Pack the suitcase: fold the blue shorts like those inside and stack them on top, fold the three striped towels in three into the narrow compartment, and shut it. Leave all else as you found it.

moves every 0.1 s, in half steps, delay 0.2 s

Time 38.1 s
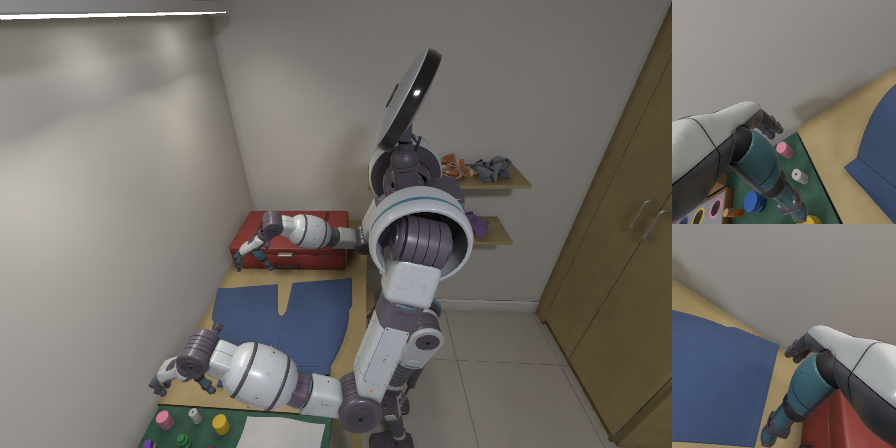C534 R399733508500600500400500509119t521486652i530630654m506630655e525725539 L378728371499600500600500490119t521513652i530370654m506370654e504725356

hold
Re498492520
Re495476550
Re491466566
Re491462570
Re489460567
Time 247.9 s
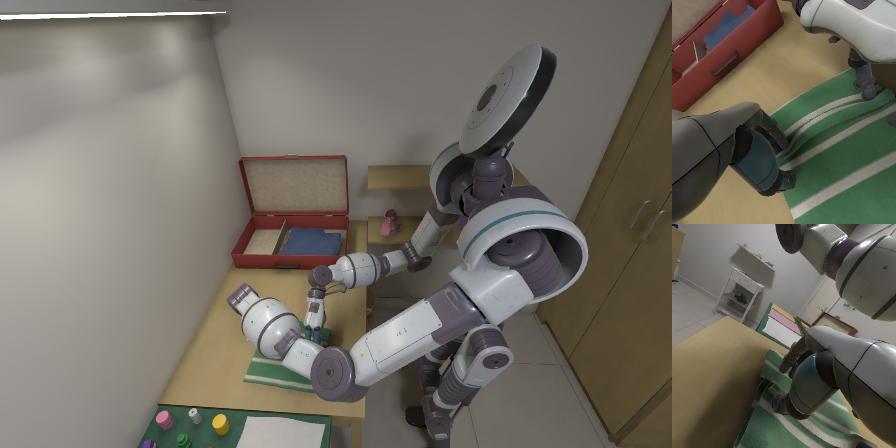C534 R469757421492593464479463409040t521528653i530588655m506588654e576729509 L421757432493595470479469407040t521472653i530411655m506412654e495682349

R492500470e492506474 L492500470
R492500470 L492502470
R492498470 L492498470e498490481
R494484474 L493484476
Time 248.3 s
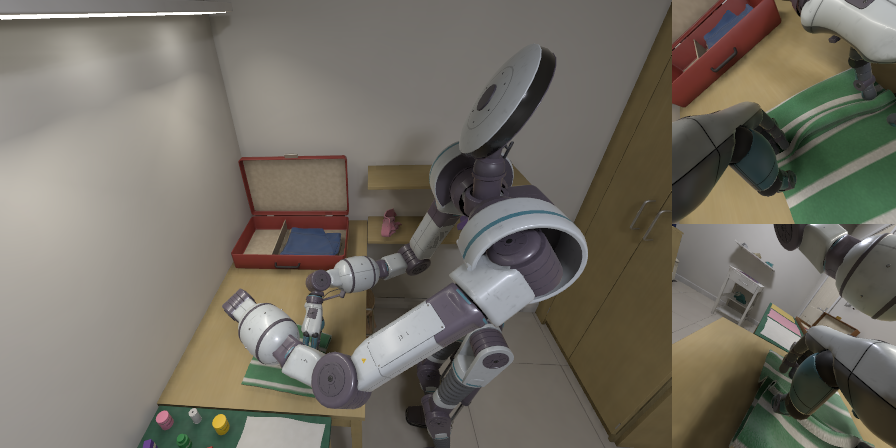C534 R467757414492593464479463409040t521528653i530588655m506588654e574730504 L420757426493595470479469407040t521472653i530411655m506412654e496682345

R496470481 L496470481
R499460485 L499460485
R499450487 L497450487
R496448489 L496448489
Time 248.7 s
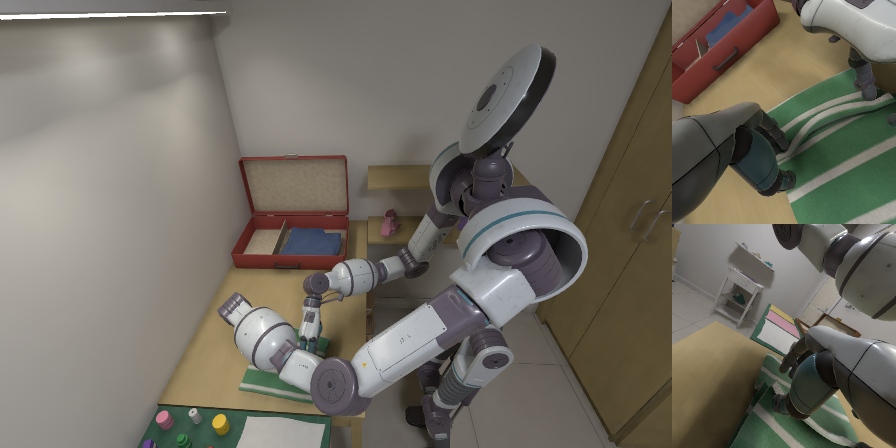C534 R466752409492593464479464409040t521528653i530588655m506588654e571730502 L419753421493595470479469407040t521472653i530411655m506412654e495679340

R498454491 L498456489498500500500
R499474494 L499474496
hold
hold
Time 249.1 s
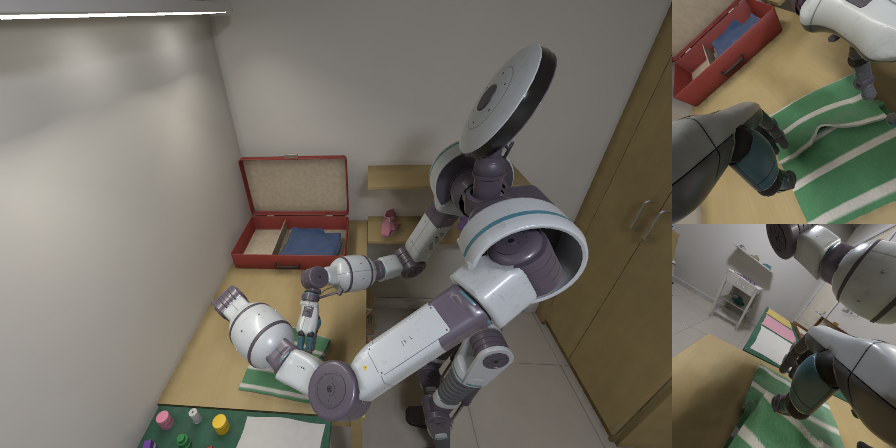C534 R466742407491593465479463409040t521528653i530588655m506588654e567729502 L418742418492595469479468408040t521472653i530411655m506412654e494675337

L500500500
hold
hold
R506504512 L499502485506500499500
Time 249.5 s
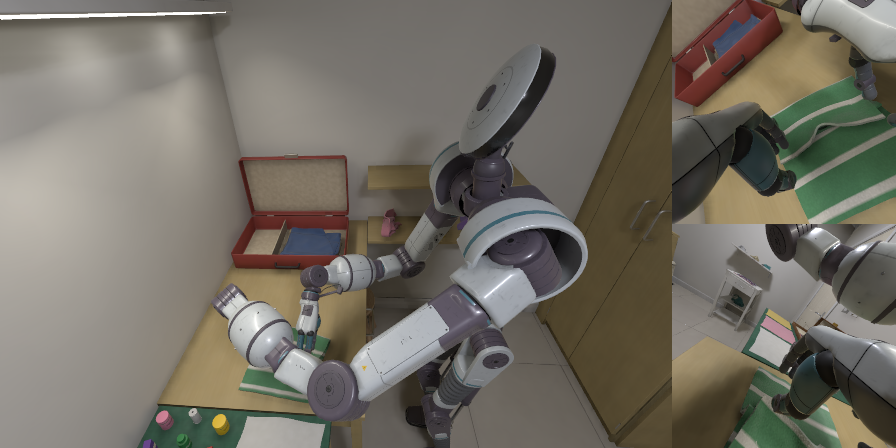C534 R466742407491593464479463409040t521528653i530588655m506588654e567729502 L418742418492595469479468408040t521472653i530411655m506412654e494675337

R513510523 L496504470513500497500
R519518533500498500500e529504519 L492508451517500496500
R523524536 L491510441522500495500
R517532535 L489512430526498494500
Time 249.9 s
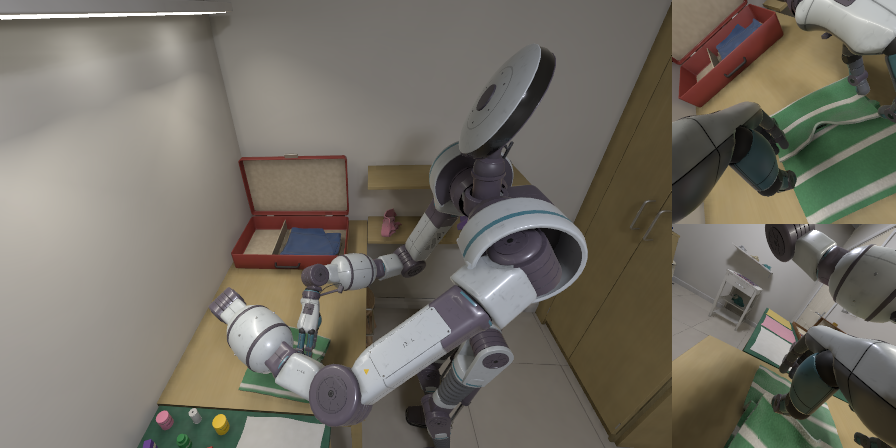C534 R468743410491593464479463409040t521528653i530588655m506588654e571730504 L418742414494597475478474406040t521472653i530411655m506412654e497677332

R511542531 L489512428528498494500
R505544522500498500500 L489512432526500494500
R501544513 L490512444524500495500e517506477
R501536506 L493510457517498496500
